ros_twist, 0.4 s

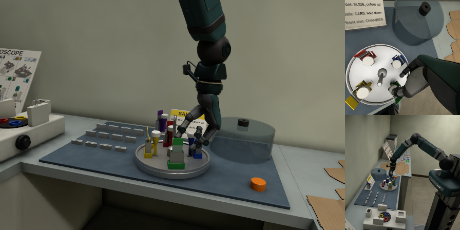R 401 -388 84, -12 60 -79, 14 -78 -61, 24, tips 14 16 125, 15 67 125, 6 44 74. Base. Camera -186 -270 313, 96 -12 -26, -10 -99 7

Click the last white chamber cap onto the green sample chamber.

twist: {linear: {x: -0.005, y: 0.019, z: 0.082}, angular: {x: -0.04, y: -0.02, z: 0.04}}
gripper: {position: 0.000}
thumb: {thumb_x: 0.001, thumb_y: 0.016, thumb_z: -0.010}
index: {index_x: 0.000, index_y: 0.000, index_z: 0.000}
middle: {middle_x: 0.000, middle_y: 0.000, middle_z: 0.000}
cmd_vel: {linear: {x: 0.000, y: 0.000}, angular: {z: 0.000}}
